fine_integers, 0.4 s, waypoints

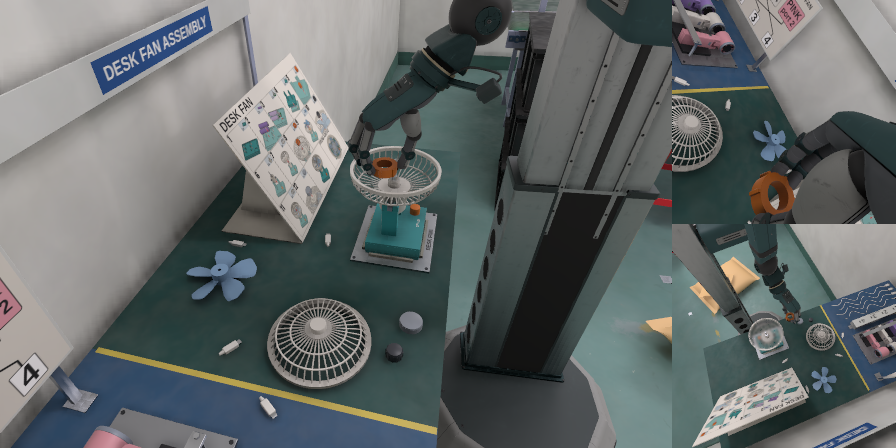R 152 -386 262, -9 -3 -100, 32 -95 0, 35, tips 15 21 124, 21 71 126, 4 71 126. Base. Camera 728 -350 608, -76 -16 -63, -17 98 -4
15241,-38643,26153,30806,5100,-1409,3511,1519,2062,12422,2148,7073,12562,364,7073,12551,0,0,0

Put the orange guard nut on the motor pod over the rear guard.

2377,-37799,22099,31304,257,-1673,2055,1679,3730,12038,2039,6009,12328,392,6544,12411,1,0,-2
